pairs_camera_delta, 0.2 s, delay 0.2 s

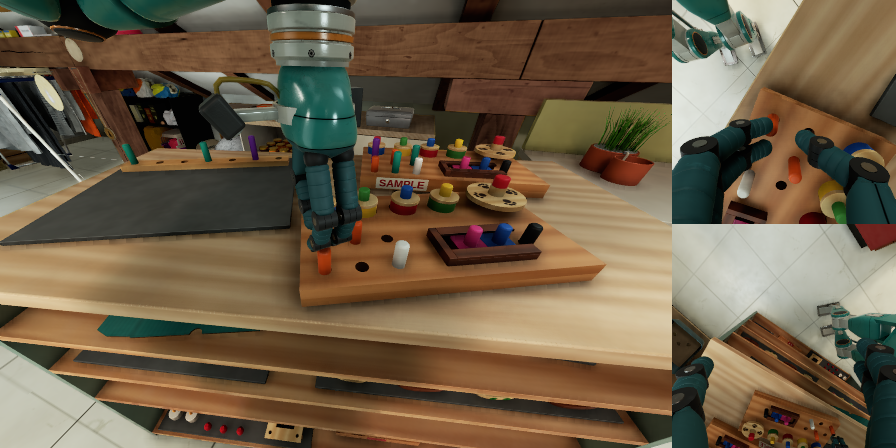R 386 -6 -156, 0 81 59, -85 31 -43, 126, tips 0 -75 146, 12 74 147, -12 74 147. L -20 2 256, -2 83 56, -44 -52 74, 20, tips 0 19 146, 12 -18 146, -12 -18 146. Base. Head 46 36. Camera 239, 0 -81 -59

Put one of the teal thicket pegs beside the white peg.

R: position x=-1 y=+0 z=+0 | L: position x=-57 y=-53 z=+45 rotation rx=+0.5 ry=+3.3 rz=+2.3 grip=+1 thumb thumb_x=+0 thumb_y=+0 thumb_z=+0 index index_x=+0 index_y=+0 index_z=+0 middle middle_x=+0 middle_y=+0 middle_z=+0 | base forward=+0 left=+0 turn_left=+0.0 | head pan=-0.1 tilt=+0.0
